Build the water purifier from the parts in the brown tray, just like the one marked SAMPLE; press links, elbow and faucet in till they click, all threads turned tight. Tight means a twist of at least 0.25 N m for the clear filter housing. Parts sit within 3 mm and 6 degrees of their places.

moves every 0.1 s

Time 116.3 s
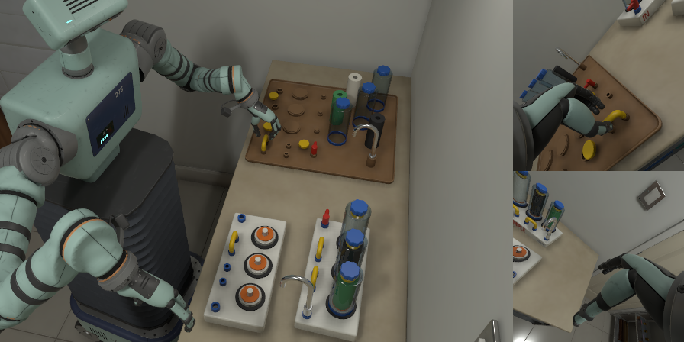C548 R459694346500600500592500462081t513490603i518589604m503590605e381697348 L505756517500600500402500522024t513479605i518442605m503442605e444747576

L499511501
L500507501
hold
hold
Lt500496500i500502500m500503500
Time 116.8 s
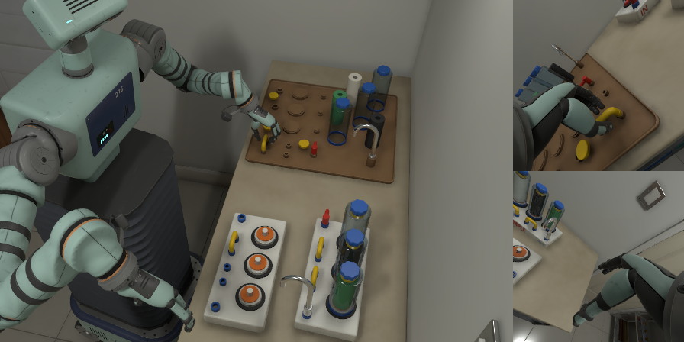C548 R459694346500600500592500462081t513490603i518589604m503590605e381697348 L505759517500600500402500522024t513479605i518442605m503442605e442748576

Lt500494500i500504500m500505500
hold
Lt500495500i500504500m500505500
Lt500496500i500504500m500505500
Lt500496500i500504500m500505500
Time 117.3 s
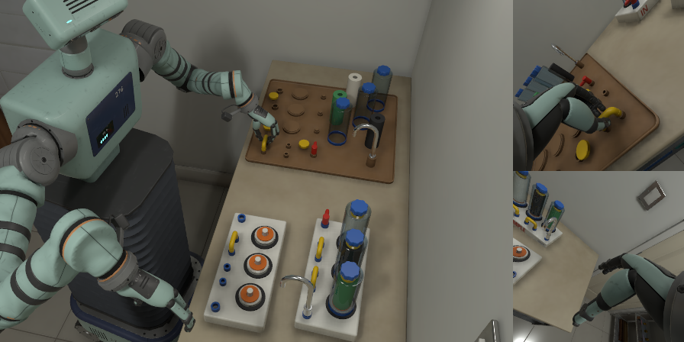C548 R459694346500600500592500462081t513490603i518589604m503590605e381697348 L505759517500600500402500522011t513472605i518448605m503450605e442748576

Li500504500
Lt500500499i500504501m501500500
Li500504500
Lt500496499i500501499m500502499
Lt501490498i500502498m500504498
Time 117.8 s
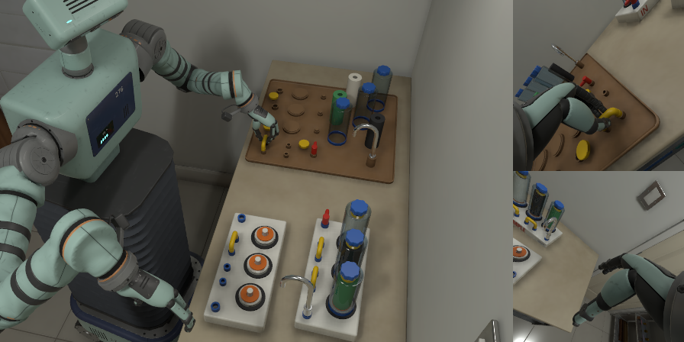C548 R459694346500600500592500462081t513490603i518589604m503590605e381697348 L505759517500600500402500522009t513472604i518451605m503450606e442747576

Lt501487497i500504498m500505498
L499497501
L499490500t501490497i499506498
L499482499
L498476496
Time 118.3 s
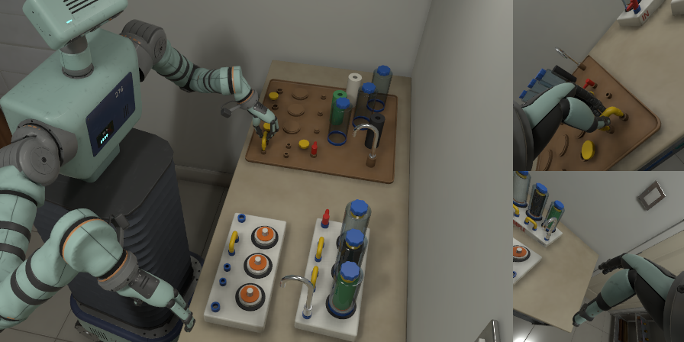C548 R459694346500600500592500462081t513490603i518589604m503590605e381697348 L505754516500600500402500522007t513470605i517450605m503451605e444747575

L498474492
L497477488
L496481485
L496482484e521503476
L495482482500499501500e508524441
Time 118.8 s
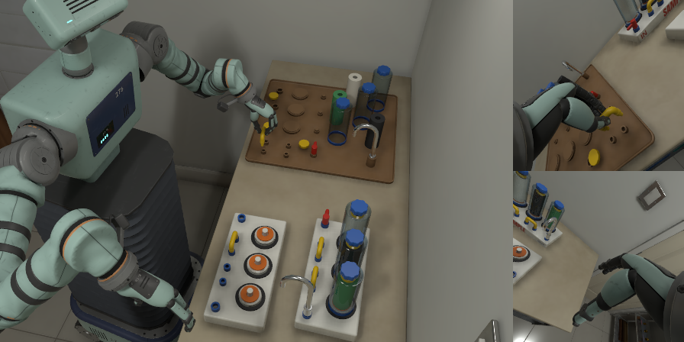C548 R459694346500600500592500462081t513490603i518589604m503590605e381697348 L503743509500600500402500521007t513470605i517450605m503451605e457747568

L494477471500500501500e528504457
L492473460500501499500e566454503
L490476457e579425515
L488483458t499491497i500506498e568423496
L488488456e552435475
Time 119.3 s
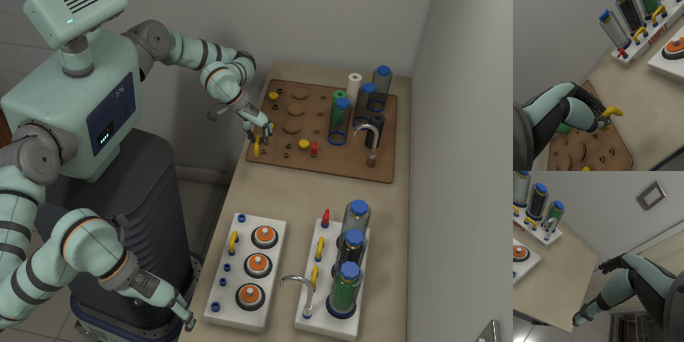C548 R459694346500600500592500462081t513490603i518589604m503590605e381697348 L498733486502600501402501522007t513470605i517450605m503451605e486724559

L487493452e539448461
L487496451e529457453
L487497450e520463450
L488498451e513467448
L488498451e507469449
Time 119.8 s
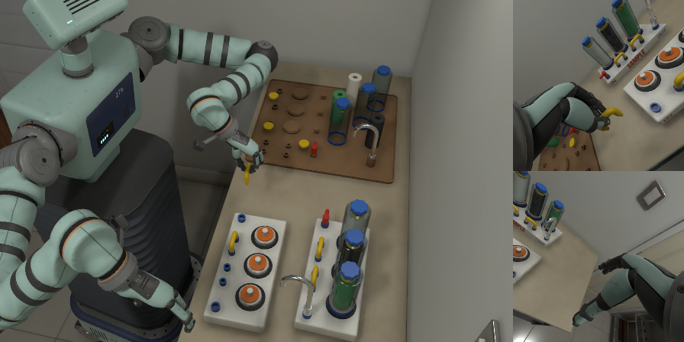C548 R459694346500600500592500462081t513490603i518589604m503590605e381697348 L493732461501600501402501521007t513470605i517450605m503451605e502698533

L488499451e500477449
L488498451e494490450
L488499451e490501452
L488499451e486506454
L488499451e482507455
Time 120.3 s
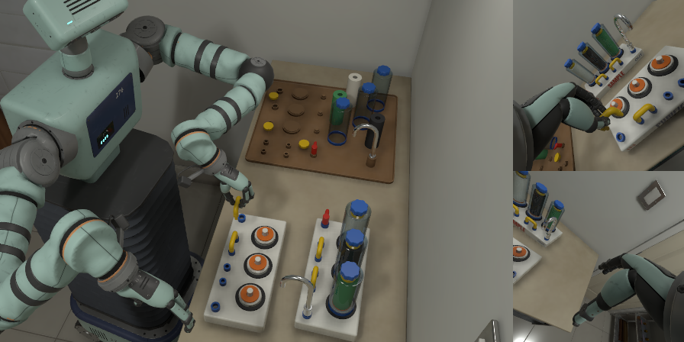C548 R459695346500600500592500462081t513490603i518589604m503590605e381697348 L487732434501600501402500521007t513470605i517450605m503451605e498692505

L488501451e478509457
L488504452e475512459
L488508453498500500500
L489516457
L491522464
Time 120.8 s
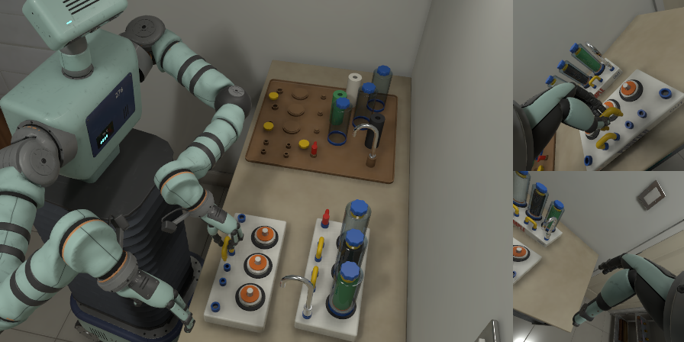C548 R459695346500600500592500462081t513490603i518589604m503590605e381697348 L480737406500600501402500521007t513470605i517450605m503451605e484696483

L495524479
L498521492e491508494
L499512499e497502498
hold
hold
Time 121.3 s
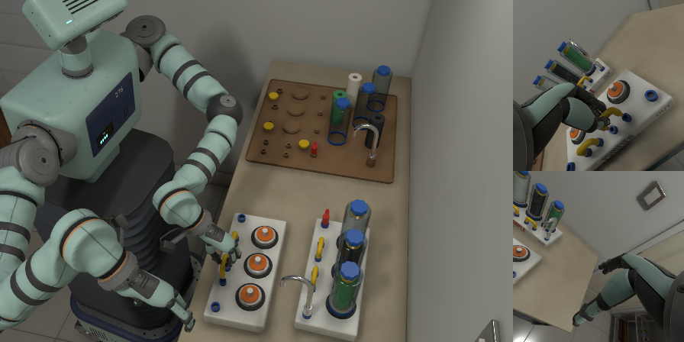C548 R459694346500600500592500462081t513490603i518589604m503590605e381697348 L479745401500600500402501521007t513470605i517450605m503451605e479700479

hold
hold
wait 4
L500499502
L500498503
hold
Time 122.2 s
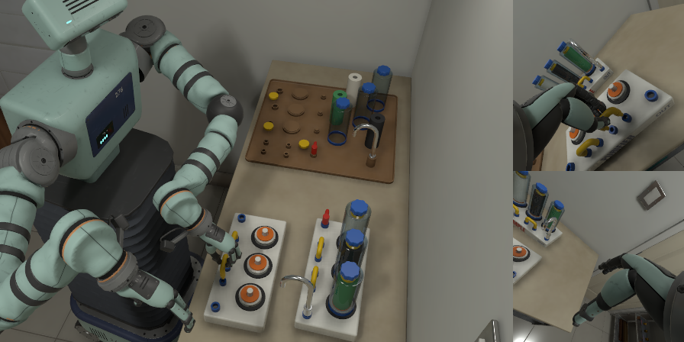C548 R459694346500600500592500462081t513490603i518589604m503590605e381697348 L480745401500600500402500521007t513470605i517450605m503451605e479700479

hold
hold
L499501501500502501500
L499503502500503501500
L500503502500502500500
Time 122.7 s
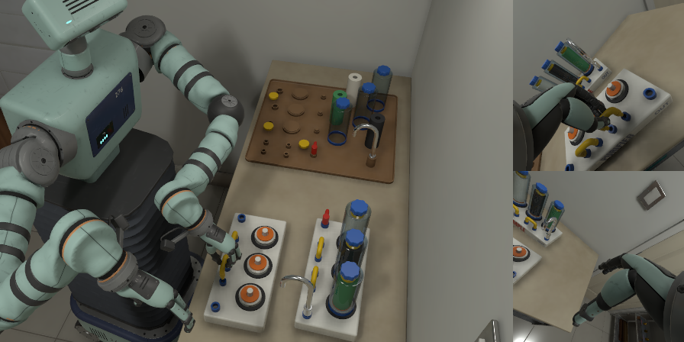C548 R459694346500600500592500462081t513490603i518589604m503590605e381697348 L480746402499600500403500524007t513470605i517450605m503451605e479700480

L499502502
L499502501
L499503501
L499504502
L500504502
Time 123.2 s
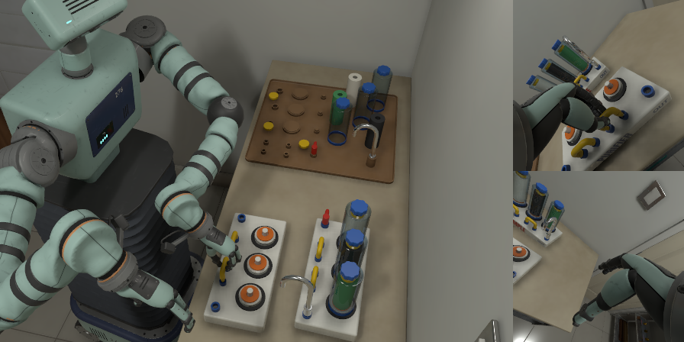C548 R459694346500600500592500462081t513490603i518589604m503590605e381697348 L479748402500600500403500524007t513470605i517450605m503451605e479702480

L500505501
L499507502
L499504502
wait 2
Lt500493498i500504499
Lt500498500i500501500m500501500
Lt500501500i500499500m500499500
Lt500501500i500499500
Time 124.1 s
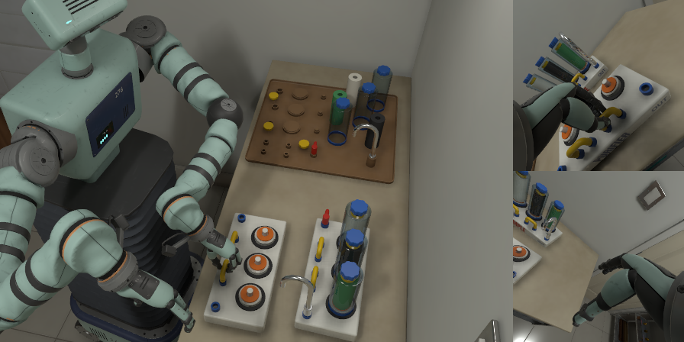C548 R459694346500600500592500462081t513490603i518589604m503590605e381697348 L480751402500600500403500524010t513472605i517449605m503449606e479703480

Lt500502500i500498500m500498500
Lt500502500i500497500m500497500
Lt500503500
Li500499500m500498500
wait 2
L499497501
